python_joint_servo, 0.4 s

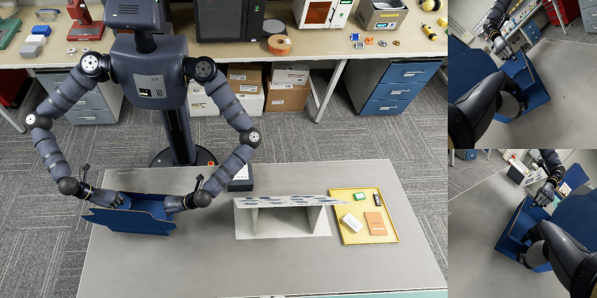R joints 57 47 -79 86 112 -51 -70, 499 -142 59, 0 14 -99, 1 99 14, 9, tips 14 31 123, 15 66 125, 7 44 63, -10 42 56, -22 42 51. L joints 51 41 -73 82 115 -51 -76, 504 97 53, 1 -27 -96, 1 96 -27, 0, tips 16 -37 122, 16 -54 125, 7 -45 63, -10 -42 56, -22 -42 51. Torso joints 749. Base. Camera 934 360 1186, -56 -4 -83, -7 100 0
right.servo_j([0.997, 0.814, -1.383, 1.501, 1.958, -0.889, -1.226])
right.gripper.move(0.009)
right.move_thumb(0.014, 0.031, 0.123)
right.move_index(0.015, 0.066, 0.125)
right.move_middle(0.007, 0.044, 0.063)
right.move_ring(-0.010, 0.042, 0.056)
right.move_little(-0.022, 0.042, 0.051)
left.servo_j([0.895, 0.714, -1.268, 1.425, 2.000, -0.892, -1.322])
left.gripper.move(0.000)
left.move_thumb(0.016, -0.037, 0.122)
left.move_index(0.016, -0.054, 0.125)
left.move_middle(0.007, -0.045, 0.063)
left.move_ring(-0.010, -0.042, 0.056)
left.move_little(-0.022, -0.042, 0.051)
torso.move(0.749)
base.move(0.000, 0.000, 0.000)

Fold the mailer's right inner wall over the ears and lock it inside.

right.servo_j([1.118, 0.755, -1.502, 1.540, 1.726, -0.933, -0.954])
right.gripper.move(0.000)
right.move_thumb(0.015, 0.037, 0.122)
right.move_index(0.016, 0.061, 0.124)
right.move_middle(0.007, 0.043, 0.071)
right.move_ring(-0.010, 0.041, 0.063)
right.move_little(-0.021, 0.040, 0.057)
left.servo_j([0.883, 0.697, -1.273, 1.397, 2.002, -0.894, -1.341])
left.move_thumb(0.018, -0.059, 0.112)
left.move_index(0.022, -0.026, 0.109)
left.move_middle(0.007, -0.044, 0.064)
left.move_ring(-0.010, -0.043, 0.056)
left.move_little(-0.022, -0.042, 0.050)
